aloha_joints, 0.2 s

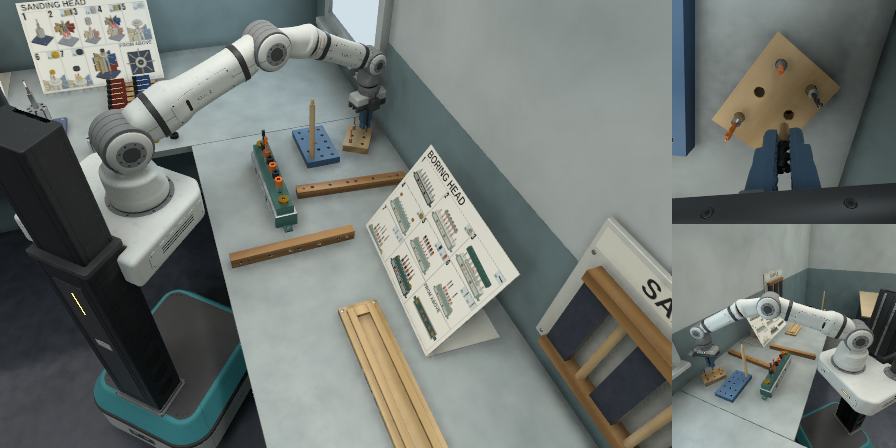R joints 30 67 51 0 62 93, 691 -365 82, 0 0 -100, 84 -54 0, 9. Torso joints 552. Base. Camera -569 -759 1019, 64 24 -73, 39 -92 4
[0.525, 1.170, 0.885, 0.000, 1.086, 1.618, 0.08, 0.552, 0.000, 0.000, 0.000]

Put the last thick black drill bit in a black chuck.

[0.555, 1.025, 1.117, 0.001, 0.999, 1.614, 0.00, 0.552, 0.000, 0.000, 0.000]
